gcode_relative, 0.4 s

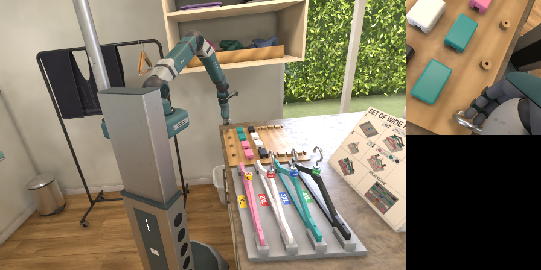R 615 -72 91, 58 15 -80, -78 -19 -60, 33, tips 15 23 124, 21 71 126, 4 70 126. Base. Camera -671 -659 603, 78 48 -39, 48 -87 -10

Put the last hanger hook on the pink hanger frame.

G91 G1 X0.2 Y-1.0 Z0.0 A0.0 B0.0 C0.0 S30.8
M100 (thumb) 0.0 3.0 0.0
M100 (index) -0.3 -3.4 -0.5
M100 (middle) 0.3 -3.8 -0.1
